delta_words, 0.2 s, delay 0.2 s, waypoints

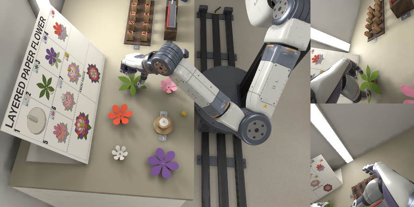R 44 596 832, -41 61 -68, -73 22 64, 96, tips 15 -12 123, 21 106 124, 4 106 125, -13 107 122, -28 104 102. L -48 805 517, -28 94 -19, 59 1 -81, 33, tips 15 -14 125, 15 -79 126, 6 -44 73, -10 -41 65, -21 -39 58. Camera 856, 3 89 46, 100 -4 0

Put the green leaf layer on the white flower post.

R right 0 L down 20 tipaway 0 open 9t500506500i500493500m500500501r500500501l501501501
